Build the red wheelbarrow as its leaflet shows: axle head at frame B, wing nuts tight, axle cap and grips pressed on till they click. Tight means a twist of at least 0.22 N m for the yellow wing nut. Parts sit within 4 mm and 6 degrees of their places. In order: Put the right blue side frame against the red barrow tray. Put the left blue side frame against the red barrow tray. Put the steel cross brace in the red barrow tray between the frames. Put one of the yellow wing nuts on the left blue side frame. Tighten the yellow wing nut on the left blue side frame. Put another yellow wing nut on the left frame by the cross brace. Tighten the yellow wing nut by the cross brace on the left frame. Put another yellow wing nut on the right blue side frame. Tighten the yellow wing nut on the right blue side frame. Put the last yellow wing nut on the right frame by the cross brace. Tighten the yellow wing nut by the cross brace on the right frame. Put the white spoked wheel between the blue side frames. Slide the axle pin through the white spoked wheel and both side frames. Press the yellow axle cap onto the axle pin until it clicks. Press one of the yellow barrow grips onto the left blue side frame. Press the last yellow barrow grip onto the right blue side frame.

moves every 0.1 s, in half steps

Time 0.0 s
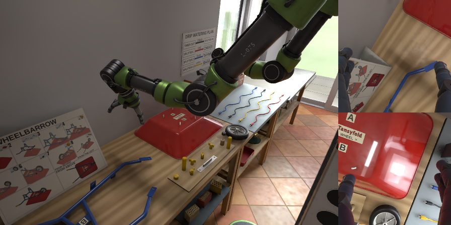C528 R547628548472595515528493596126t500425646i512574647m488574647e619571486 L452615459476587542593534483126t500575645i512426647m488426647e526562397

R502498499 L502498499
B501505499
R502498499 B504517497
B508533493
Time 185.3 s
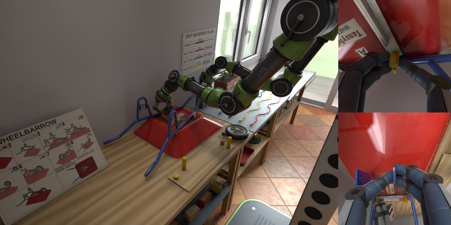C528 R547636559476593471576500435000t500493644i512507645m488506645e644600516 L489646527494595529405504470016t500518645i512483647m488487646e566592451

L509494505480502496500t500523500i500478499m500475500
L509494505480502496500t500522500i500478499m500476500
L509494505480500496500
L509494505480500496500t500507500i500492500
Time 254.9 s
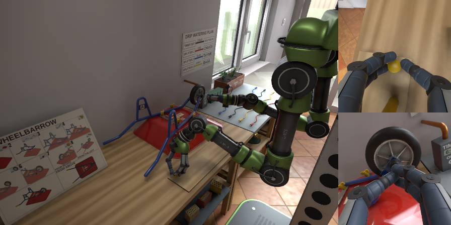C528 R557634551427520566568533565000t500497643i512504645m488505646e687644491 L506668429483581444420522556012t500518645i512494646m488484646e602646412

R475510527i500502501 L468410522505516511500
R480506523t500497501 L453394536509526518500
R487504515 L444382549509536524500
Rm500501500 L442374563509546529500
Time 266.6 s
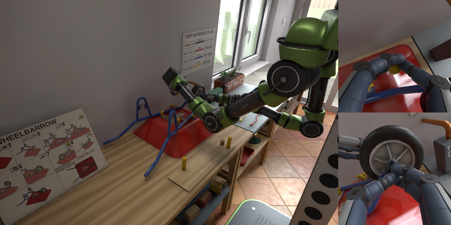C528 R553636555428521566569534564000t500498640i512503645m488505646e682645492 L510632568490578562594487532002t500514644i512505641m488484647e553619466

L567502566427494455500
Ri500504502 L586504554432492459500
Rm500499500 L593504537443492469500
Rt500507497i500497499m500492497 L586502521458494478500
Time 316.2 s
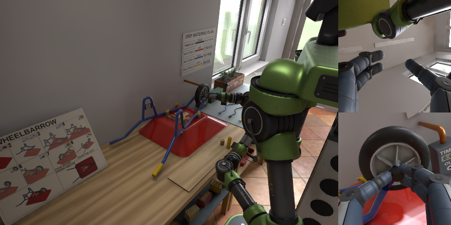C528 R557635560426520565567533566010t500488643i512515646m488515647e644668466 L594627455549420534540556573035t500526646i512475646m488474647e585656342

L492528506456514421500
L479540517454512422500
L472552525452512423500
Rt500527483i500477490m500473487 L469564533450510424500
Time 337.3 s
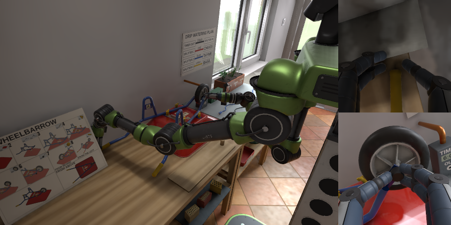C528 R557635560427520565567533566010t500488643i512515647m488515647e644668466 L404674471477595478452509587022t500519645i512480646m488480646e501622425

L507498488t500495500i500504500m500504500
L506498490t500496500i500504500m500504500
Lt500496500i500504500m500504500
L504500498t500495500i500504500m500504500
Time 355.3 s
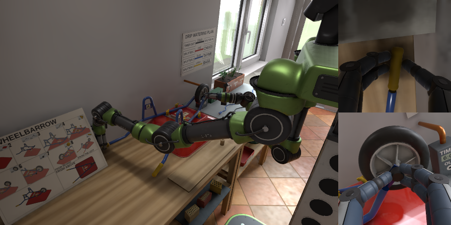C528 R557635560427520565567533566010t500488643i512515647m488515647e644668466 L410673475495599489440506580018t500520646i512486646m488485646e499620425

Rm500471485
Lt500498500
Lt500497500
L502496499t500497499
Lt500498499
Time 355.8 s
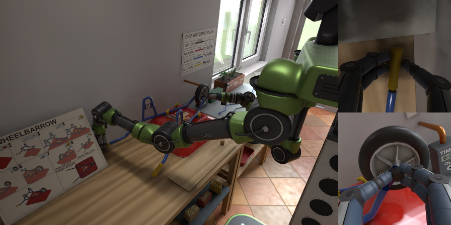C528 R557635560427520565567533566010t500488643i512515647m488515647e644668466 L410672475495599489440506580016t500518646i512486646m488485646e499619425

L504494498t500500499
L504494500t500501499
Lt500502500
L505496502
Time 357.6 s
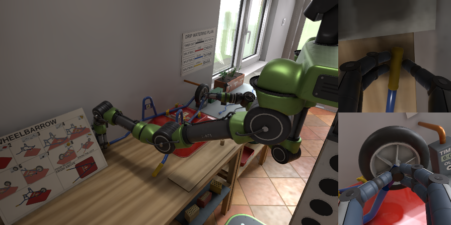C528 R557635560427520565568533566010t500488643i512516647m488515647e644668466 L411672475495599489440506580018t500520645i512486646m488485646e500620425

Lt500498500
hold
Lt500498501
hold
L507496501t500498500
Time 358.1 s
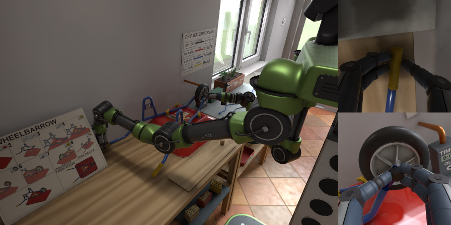C528 R557635560427520565567533566010t500488643i512516647m488515647e644668466 L411672476495599489440506580017t500519646i512486646m488485646e500620425

L510496502
L511496504t500500499
L511498504t500501499
L508498503t500502499
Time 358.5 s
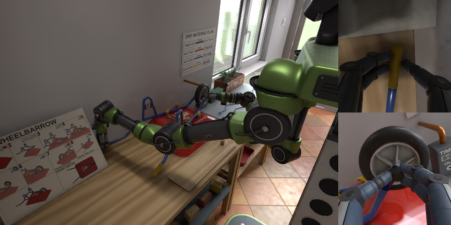C528 R557635560427520565567533566010t500488643i512516647m488515647e644668466 L412672476495599489440506580017t500519646i512486646m488485646e500621425

Lt500501499
hold
Lt500499500
hold
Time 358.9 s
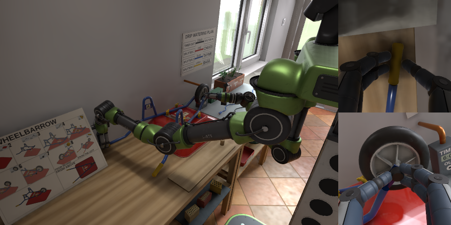C528 R557635560427520565567533566010t500488643i512516647m488515647e644668466 L413672477495599489440506580018t500520645i512486646m488485646e501621426

hold
hold
Lt500502501i500493501m500494501
L502500499
L501504497501498502500t500502500
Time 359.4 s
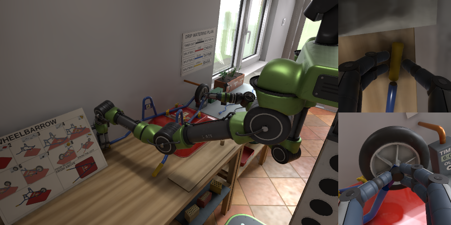C528 R557635560427520565567533566010t500488643i512516647m488515647e644668466 L413672477495599489440506580022t500521646i512482647m488482647e501621426

L501510497500498504500
L500514496i500499500m500499500
L498514496501498506500
L498512496
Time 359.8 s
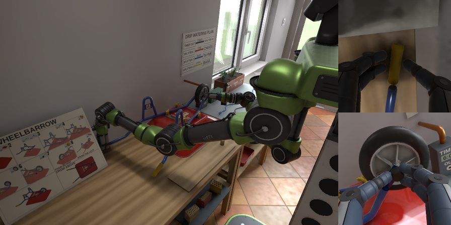C528 R557635560427520565567533566010t500488643i512516647m488515647e644668466 L412674476493599489439505579025t500522645i512479647m488480647e501623425

L499510498500498504500
hold
hold
hold
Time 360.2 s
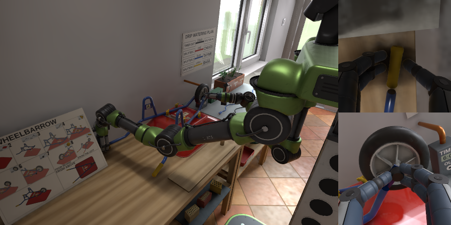C528 R557635560427520565567533566010t500488643i512516647m488515647e644668466 L412675476492599489438504579025t500522645i512479647m488480647e502624425

hold
L504498498t500499500i500502500m500501500
Lt500496499i500504499m500504499
L504498498500498500500t500499500i500501500m500501500
Lt500496499i500503499m500504499
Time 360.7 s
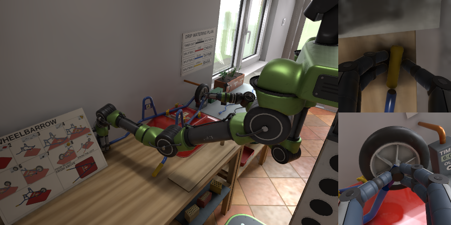C528 R557635560427520565567533566010t500488643i512516647m488515647e644668466 L412675476492599489438504578021t500520645i512482646m488482646e502624425

Lt500498500i500502500m500502500
hold
Lt500498499i500503499m500502499
Li500502499
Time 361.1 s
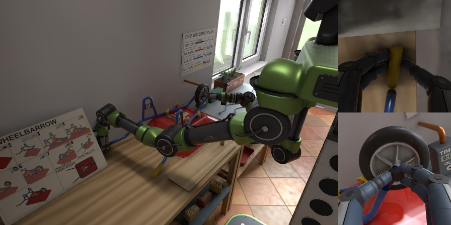C528 R557635560427520565567533566010t500488643i512516647m488515647e644668466 L412675476492599489438504578018t500518645i512484646m488483646e502624425

Lt500497499i500503499m500503499
hold
hold
L499496498
L496496495502500499500i500501500
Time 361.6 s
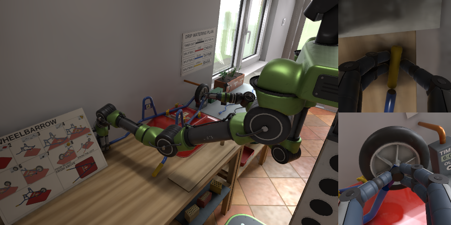C528 R557635560427520565567533566010t500488643i512516647m488515647e644668466 L412675476492599489438504578015t500517644i512485646m488484646e502624425

L495494494
L495494494503502496500
L495490494504502494500
L496488495505502491500
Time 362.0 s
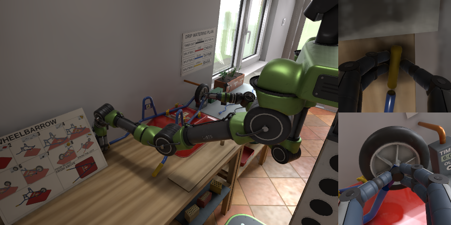C528 R557635560427520565567533566010t500488643i512516647m488515647e644668466 L411675475494599490438504578015t500517644i512485646m488484646e501622425

L496486497506502490500
L499484498506502490500
L502486499505502491500
L503488501504502494500
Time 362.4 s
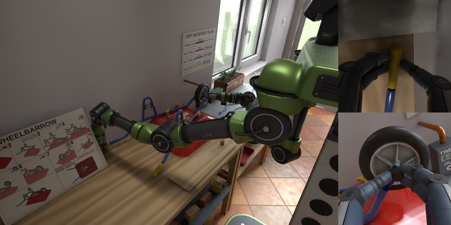C528 R557635560427520565567533566010t500488643i512516647m488515647e644668466 L410673475499600493439505579015t500517644i512485646m488484646e498618424

hold
hold
L502496499
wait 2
L504496498t500499500m500501500
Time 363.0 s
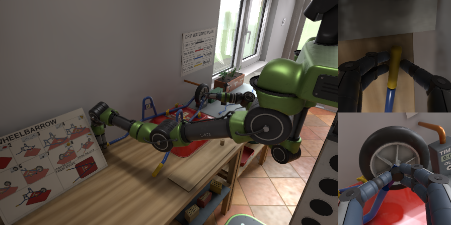C528 R557635560427520565567533566010t500488643i512516647m488515647e644668466 L410672476500600494440505580015t500517644i512485646m488484646e497617424

L504496500
hold
L504498500t500499500m500501500
hold
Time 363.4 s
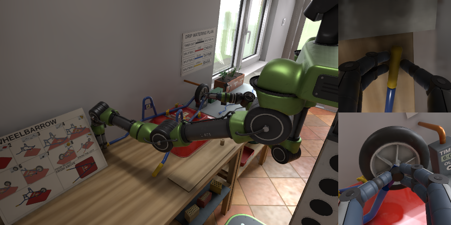C528 R557635560427520565567533566010t500488643i512516647m488515647e644668466 L410672476500600494440505580016t500517645i512485646m488484646e498618424

hold
hold
Lt500497499m500502500
Li500502500
hold
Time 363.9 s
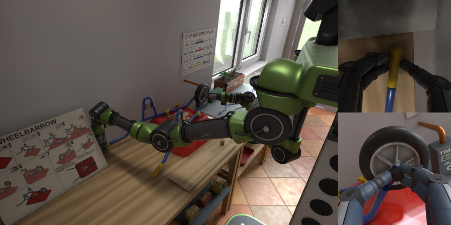C528 R557635560427520565567533566010t500488643i512516647m488515647e644668466 L411672476500600494440505580016t500517645i512484646m488484646e498618424

Lm500503499
hold
Lm500502499
Ri500486495m500479490 Lt500499500i500501500
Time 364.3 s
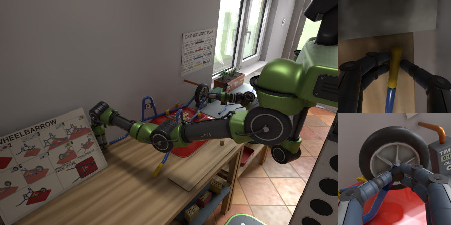C528 R557635560427520565567533566010t500488643i512516647m488515647e644668466 L411672476500600494440505580015t500516645i512485646m488485646e498618424

Lm500501500
Lt500504501
Lt500505502
Lt500505502m500501500
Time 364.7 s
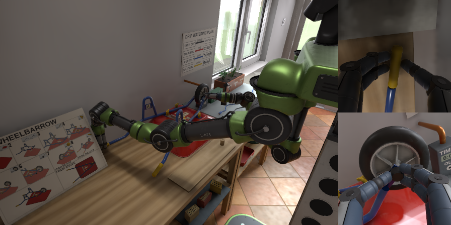C528 R557635560427520565567533566010t500488643i512515647m488515647e644668466 L411672476500600494440505580018t500520646i512485646m488485646e498618424

Lt500502501
Lt500499500
Lt500498499
Lt500498499
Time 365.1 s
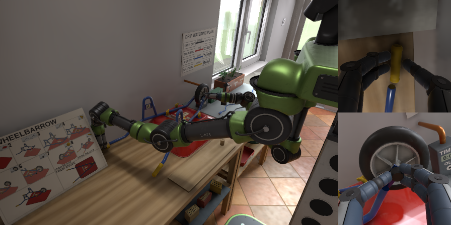C528 R557635560427520565567533566010t500488643i512515647m488515647e644668466 L411672476500600494440505580017t500520646i512486646m488485646e498618424

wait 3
L502498499501498502500t500503500i500493500m500494500
L501498497499496503500
L500498496496494506500
L500498496494492510500m500497500
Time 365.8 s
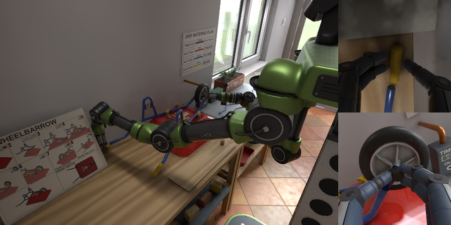C528 R557635560427520565567533566010t500488643i512515647m488515647e644668466 L410672476499600494439505579024t500522646i512480646m488481646e498618424

L498502496493490512500
L498504496493490512500
L499506498494492510500
L501510497496494506500
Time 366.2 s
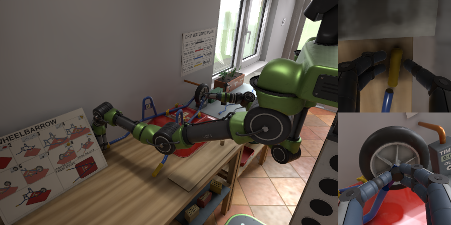C528 R557635560427520565567533566010t500488643i512515647m488515647e644668466 L410673475494599489434504575027t500522646i512479646m488479646e500621425

L501510497
L501510497499498503500
L501508497
hold
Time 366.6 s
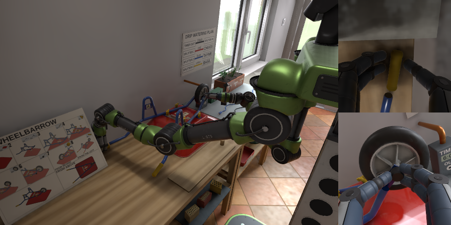C528 R557635560427520565567533566010t500488643i512515647m488515647e644668466 L409675475492599488433504574027t500522646i512479646m488479646e501622425

L502502499
hold
hold
hold
Lt500494500i500505500m500505500
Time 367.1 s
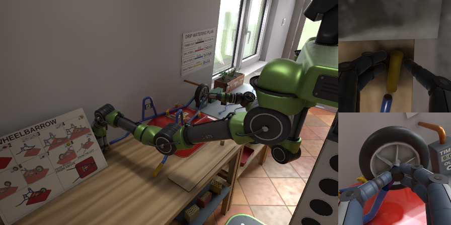C528 R557635560427520565567533566010t500488643i512515647m488515647e644668466 L409675475492599488433504574027t500522646i512479646m488479646e501622425

hold
Lt500494500
Lt500499499i500501500m500501500
Lt500497498i500501499m500501499
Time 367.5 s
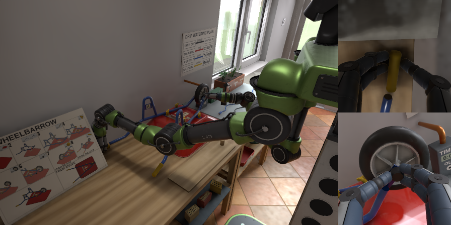C528 R557635560427520565567533566010t500488643i512515647m488515647e644668466 L409675475492599488433503574018t500517646i512483647m488483647e501622425

hold
Lt500497499i500502499m500503499
Li500502500
Lt500498500
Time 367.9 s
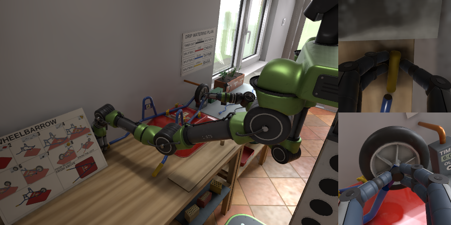C528 R557635560427520565567533566010t500488643i512515647m488515647e644668466 L409675475492599488433504574016t500516645i512483646m488483646e501622425

hold
hold
hold
Lt500496499i500503499m500503499
hold
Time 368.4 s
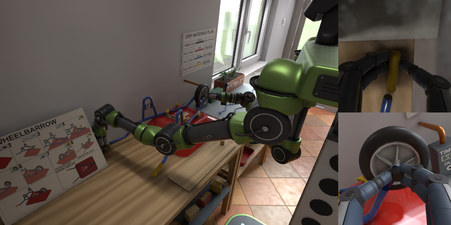C528 R557635560427520565567533566010t500488643i512515647m488515647e644668466 L409675475492599488433504574015t500515645i512484646m488484646e501622425

Lt500496499
Li500503499m500504499
hold
hold
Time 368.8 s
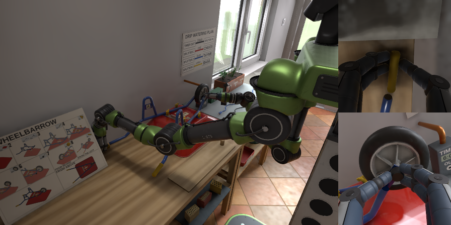C528 R557635560427520565567533566010t500488643i512515647m488515647e644668466 L409675475492599488433504574013t500515645i512485646m488485646e501622425

Lt500498500i500502500m500501500
Lt500499500i500499500m500499500
Lt500500499
Lt500500499
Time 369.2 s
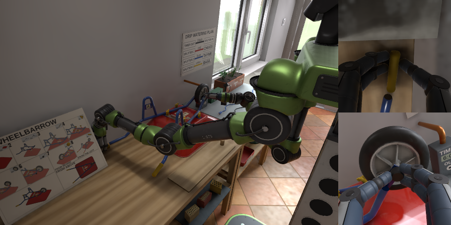C528 R557635560427520565567533566010t500488643i512515647m488515647e644668466 L409675475492599488433504574015t500515645i512484646m488483646e501622425

hold
Lt500499500i500501500
hold
hold
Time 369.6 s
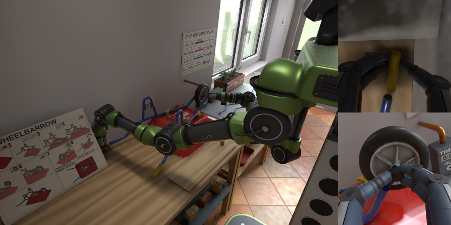C528 R557635560427520565567533566010t500488643i512515647m488515647e644668466 L409675475492599488433504574016t500516645i512483646m488483646e501622425

hold
hold
Lt500496498i500503499m500503499
Lt500495498i500504499
hold
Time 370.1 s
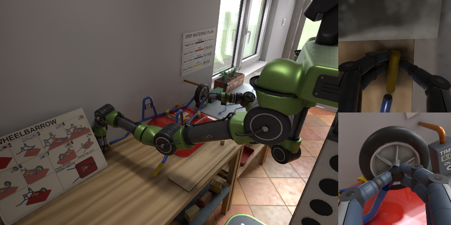C528 R557635560427520565567533566010t500488643i512515647m488515647e644668466 L409675475492599488433504574014t500515644i512484646m488483646e501622425

Lm500503499
Lt500497499
Lm500503499
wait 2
Lt500498500i500502500m500502500
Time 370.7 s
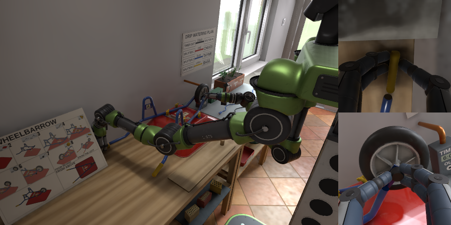C528 R557635560427520565567533566010t500488643i512515647m488515647e644668466 L409675475492599488433504574013t500514644i512485646m488484646e501622425

Lt500499500i500501500m500501500
Lt500501500i500499500m500499500
Lt500500499
hold
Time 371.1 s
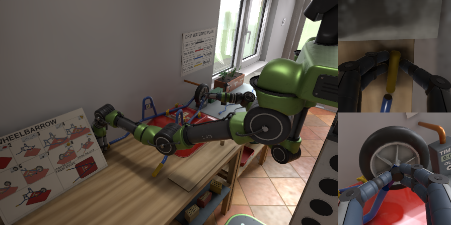C528 R557635560427520565567533566010t500488643i512515647m488515647e644668466 L409675475492599488433504574016t500516644i512483646m488483646e501622425

Lt500499500i500501500m500501500
Lt500499500
hold
Li500502499
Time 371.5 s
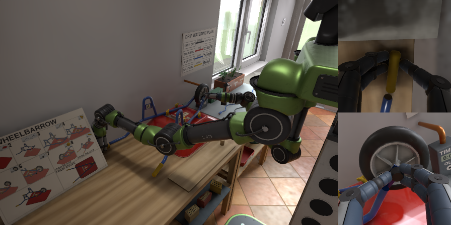C528 R557635560427520565567533566010t500488643i512515647m488515647e644668466 L409675475492599488433504574016t500516645i512483647m488483646e501622425

Lt500498499m500502499
hold
Lt500497499
hold
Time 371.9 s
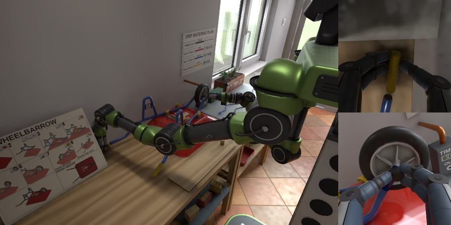C528 R557635560427520565567533566010t500488643i512515647m488515647e644668466 L409675475492599488433504574015t500515644i512484646m488483646e501622425

Lt500501501i500501500m500499501
Lt500502501i500500501
hold
Lt500499500i500501500m500501500
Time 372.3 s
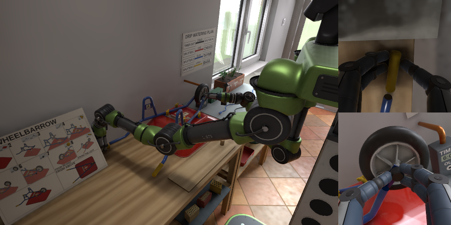C528 R557635560427520565567533566010t500488643i512515647m488515647e644668466 L409675475492599488433504574018t500517645i512483647m488482647e501622425

Lt500499500
hold
hold
hold
L501496497502502499500
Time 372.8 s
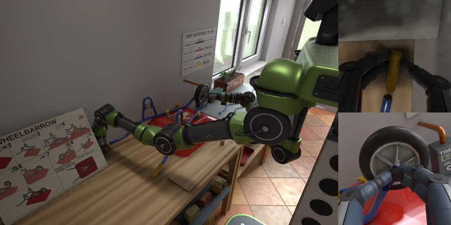C528 R557635560427520565567533566010t500488643i512515647m488515647e644668466 L409675475492599488433504574017t500517645i512484647m488482647e501622425

L498492496501504497500
L498490496502506495500
L498486496504506494500
L499486498503506492500
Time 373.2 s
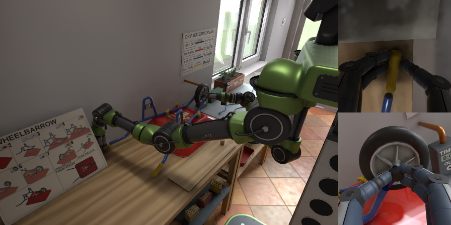C528 R557635560427520565567533566010t500488643i512515647m488515647e644668466 L409674474494599489435504576017t500517645i512484647m488482647e500620425

L499486498504506494500
L500486500504506494500
L502490499
L504492498503504496500
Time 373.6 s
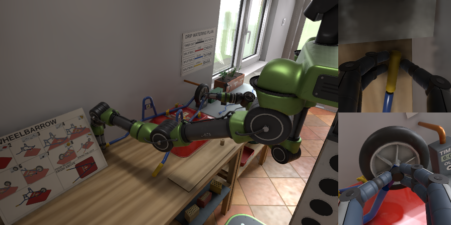C528 R557635560427520565567533566010t500488643i512515647m488515647e644668466 L409673475497600491437505578017t500517645i512484647m488482647e498617425

L504494498
hold
hold
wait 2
L503498501499500498500
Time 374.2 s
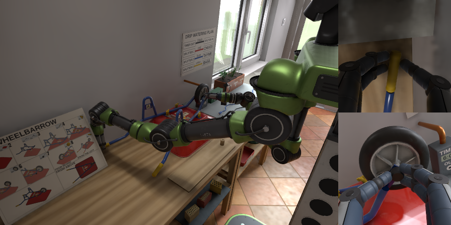C528 R557635560427520565567533566010t500488643i512515647m488515647e644668466 L409672475498600492438505578017t500517645i512484647m488482647e497617424

hold
L505496502
L504496500502500499500
hold
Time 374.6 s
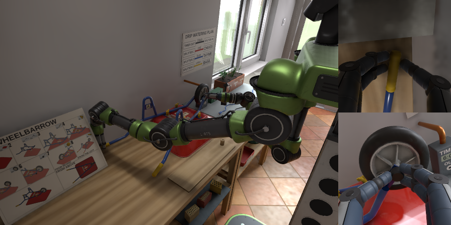C528 R557635560427520565567533566010t500488643i512515647m488515647e644668466 L409672475499600491438506578017t500517645i512484647m488482647e497616425

hold
hold
hold
L504498500
hold
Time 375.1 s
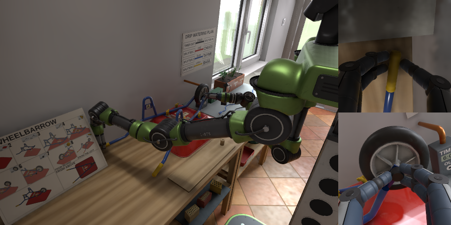C528 R557635560427520565567533566010t500488643i512515647m488515647e644668466 L409672475499600492438506579017t500517645i512484647m488482647e497616425

L505496502
L505496502
L507496501
L507498501
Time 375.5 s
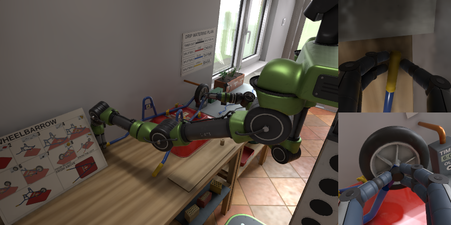C528 R557635560427520565567533566010t500488643i512515647m488515647e644668466 L410672475499600492438506579017t500517645i512484647m488482647e497617425

hold
hold
Rt500520489i500485494m500480491
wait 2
Lt500496498i500503499m500503499
L504496500t500495498i500504499m500504499
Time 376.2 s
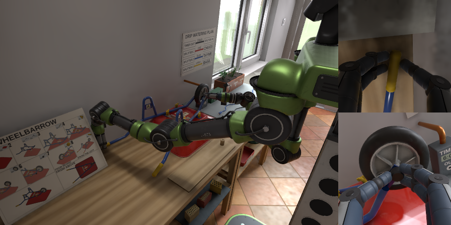C528 R557635560427520565567533566010t500488643i512515647m488515647e644668466 L410672475499600492438506579017t500517645i512484647m488483647e498617425

Lt500494498
L505496502m500504499
L506498504t500496499
L509498505501502497500i500504499
